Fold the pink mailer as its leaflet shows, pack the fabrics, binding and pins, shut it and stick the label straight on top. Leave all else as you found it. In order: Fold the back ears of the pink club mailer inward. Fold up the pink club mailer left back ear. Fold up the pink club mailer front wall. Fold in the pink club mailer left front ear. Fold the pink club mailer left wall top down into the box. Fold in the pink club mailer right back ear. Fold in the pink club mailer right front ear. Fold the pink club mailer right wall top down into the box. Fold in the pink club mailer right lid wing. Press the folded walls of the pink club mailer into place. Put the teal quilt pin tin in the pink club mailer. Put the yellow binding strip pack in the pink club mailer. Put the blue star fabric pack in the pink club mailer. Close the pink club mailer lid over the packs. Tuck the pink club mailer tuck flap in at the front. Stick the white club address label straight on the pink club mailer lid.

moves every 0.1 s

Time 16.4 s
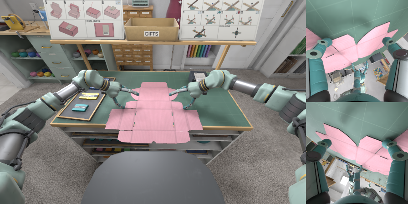C546 R543622378440575528465506407132t500425647i563537647m436537647e616565303 L464622379561575527467493594132t500575647i562462647m436463646e392582302 E500546

R500501498 L500502497
R501489499500500501500i513506495 L499490499i517492493
R501477500t500503500i505502498m502499500 L498477501499499499500t500497500i507497497m502501500
R497475495500499500500t500506501i493495502m508496502 L498474503495494496500t500494501i495504502m507504502
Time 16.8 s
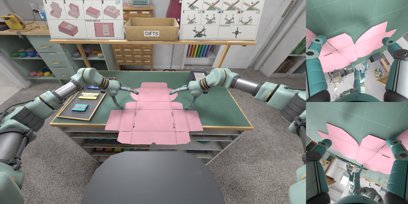C546 R543618378440575527465506407136t500427647i571541645m437537647e616564302 L463618378561575526466494594137t500573647i572458644m437463646e392580302 E500546

R492481488500498499500t500514502i475486505m518490503 L499476503490489492500t500487502i476514506m517510503
R488491481500497498500t500524502i463479503m532482501 L499485503485485489500t500477502i464521505m530518502
R486496478500496497500t500499499i498499499m500500498 L499490504484484488500t500501499i498502499m500500499
R485498478500496497500i508505497 L499493506483483488500t500508498i506497497
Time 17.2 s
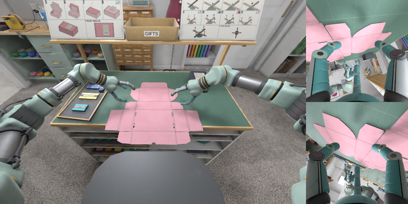C546 R540615373441576526468506406086t500444649i543525649m459524649e617561302 L463614380565572525454511588090t500557649i545474650m457476649e392579303 E500546

R485498478500496497500t500492498i513507498m486508498 L499494507483483488500t500510498i510494497m488493497
R486498478500496497500 L499496509483483488500t500500499
R486498478500496497500t500505499i498499499m501499499 L499498510484483488500t500493500i493504500m506504500
R486498478500496497500t500506500i497498500m503498500 L499500511484484488500t500481500i479512499m521512499
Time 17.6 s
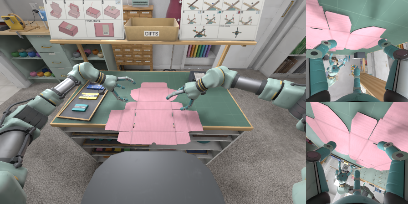C546 R535615365442579523473508404109t500437647i554531647m446531647e618559301 L463613383570567525440536571106t500563647i552470647m448470647e394580304 E500546

R486498478500497497500t500511500i490494500m510494500 L499500512484484488500t500493500i496502500m503502500
R487498478500497497500t500502500i499499500m501499500 L498501512483483488500t500494500i495503500m506503500
R487498478500496497500t500508500i487493500m512493500e496492504 L498502512483483488500t500505500i505497500m494496500
R487498478499496497500t500497500i499500500m501500500 L498503512483483488500t500501500
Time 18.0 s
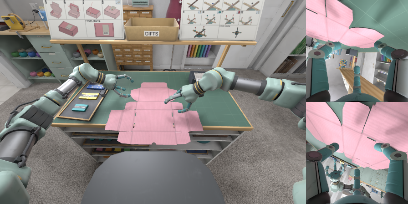C546 R531615358444581520477509403091t500445647i546526647m454527647e618557301 L463613388574562526435557550092t500556647i546473647m454474647e397582305 E500546

R486498478499496497500t500501500i498499500m502499500 L497503513483483488500i497502499m503502499
R486498478500496497500t500501500 L496505513483483488500t500492499i487508498m514508498
R487498478500496497500t500504500i498499500m502498500 L496505513484483488500t500495500i497502500m503502500
R487498478500496497500t500504500 L496507512484483488500t500496499
